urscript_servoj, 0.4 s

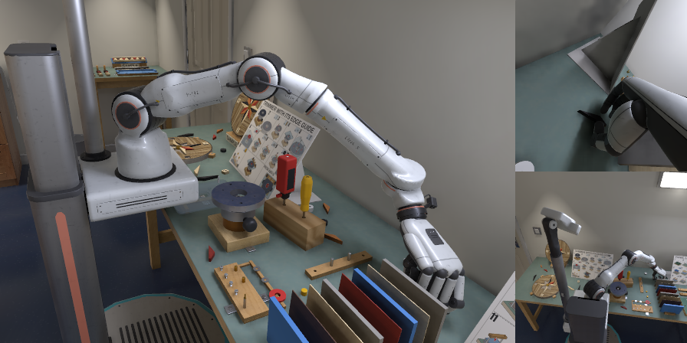R joints 43 64 62 -71 54 68, 536 -624 828, -20 -8 -98, -1 -100 9, 10, tips 25 44 154, 25 89 156, 9 61 104, -14 57 93, -30 56 83. Torso joints 574. Base. Camera -112 -1015 1434, 43 80 -41, 89 -45 4
servoj([0.7447, 1.1143, 1.0817, -1.2406, 0.9412, 1.1944])
rq_move(236)
set_thumb([0.025, 0.044, 0.154])
set_index([0.025, 0.089, 0.156])
set_middle([0.009, 0.061, 0.104])
set_ring([-0.014, 0.057, 0.093])
set_little([-0.030, 0.056, 0.083])
set_torso([0.574])
set_base([0.000, 0.000, 0.0000])

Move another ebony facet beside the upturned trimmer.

servoj([0.7449, 1.1142, 1.0826, -1.2414, 0.9408, 1.1953])
rq_move(249)
set_thumb([0.024, 0.048, 0.155])
set_index([0.026, 0.084, 0.156])
set_middle([0.009, 0.062, 0.106])
set_ring([-0.014, 0.057, 0.094])
set_little([-0.029, 0.055, 0.084])
set_base([0.000, 0.000, -0.0003])
